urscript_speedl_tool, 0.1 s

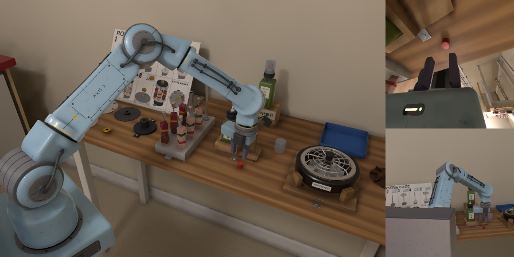R 154 638 793, 0 100 0, 76 1 -65, 31. Base. Camera 701, 0 56 83, 100 1 0

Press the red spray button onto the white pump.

speedl(in_tool([0.008, -0.001, 0.059, 0.02, 0.01, -0.12]), a=5)
rq_move(145)
set_base([0.000, 0.000, 0.00])
